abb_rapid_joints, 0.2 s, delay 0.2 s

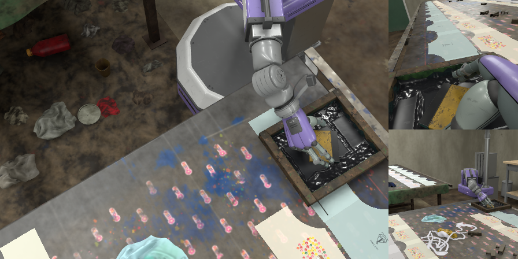R joints -59 87 18 48 -49 -5, 239 606 28, -58 39 -71, 52 85 5, 93, tips 15 -10 122, 24 101 120, 6 105 122, -8 31 78, -19 32 70. Torso joints 459. Camera 770 835 1217, -21 -34 -92, -84 54 -1
MoveAbsJ [-58.9,87.1,18.3,47.8,-48.9,-5.3], vmax, fine, tool0;
g_MoveTo 93.1;
Set_thumb [15.4,-9.8,122.3];
Set_index [23.7,100.9,120.0];
Set_middle [6.4,105.4,122.3];
Set_ring [-8.4,30.9,78.0];
Set_little [-18.5,31.9,69.9];
Set_torso [458.8];

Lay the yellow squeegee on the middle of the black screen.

MoveAbsJ [-55.9,96.0,20.1,44.6,-57.2,0.1], vmax, fine, tool0;
Set_thumb [15.3,-9.9,122.3];
Set_index [23.7,103.2,119.3];
Set_middle [6.3,105.1,122.3];
Set_ring [-8.4,30.9,78.2];
Set_little [-18.3,32.1,70.2];
